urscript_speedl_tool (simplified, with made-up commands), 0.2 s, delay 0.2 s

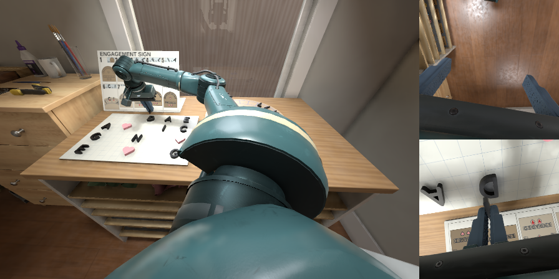R -282 313 600, 1 92 39, -100 1 0, 6. L -386 62 -143, 0 100 0, -31 0 -95, 110. Base. Head -72 40. Camera 1197, 0 64 76, 100 0 0

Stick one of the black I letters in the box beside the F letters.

right: speedl(in_tool([-0.043, -0.269, 0.020, -0.11, 0.01, -0.32]), a=5)
right: rq_move(255)
left: speedl(in_tool([0.000, 0.000, 0.000, 0.00, 0.00, 0.00]), a=5)
left: rq_move(0)
set_base([0.000, 0.000, 0.00])
set_head([0.00, 0.00])
